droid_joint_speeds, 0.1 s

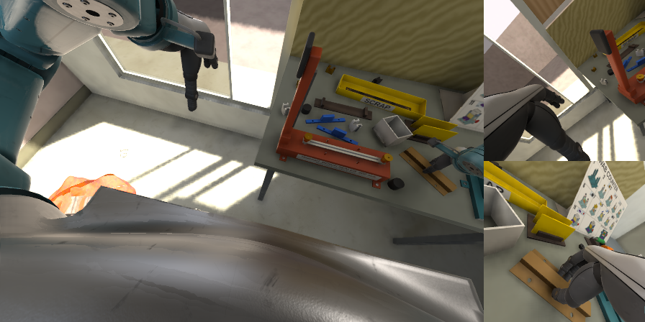R joints 61 69 -84 84 36 -53 89, 495 -531 817, 0 -1 -100, 68 -74 0, 20, tips 15 28 124, 24 63 125, 6 64 125. L joints 81 42 -53 142 63 -116 81, 387 158 1107, 0 0 -100, -100 0 0, 96, tips 15 12 123, 21 -106 124, 4 -106 125. Torso joints 326. Base. Camera 121 14 1360, 42 10 -90, 24 -97 0

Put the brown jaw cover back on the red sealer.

[0.14, 0.24, 0.08, 0.34, 0.15, -0.08, -0.33, 0.94, 0.000, 0.000, 0.000, 0.000, 0.000, 0.000, 0.000, 0.000, 0.000, 0.00, 0.00, 0.00, 0.00, 0.00, 0.00, 0.00, 0.00, 0.000, 0.000, 0.000, 0.000, 0.000, 0.000, 0.000, 0.000, 0.000, 0.000, 0.000, 0.000, 0.00]
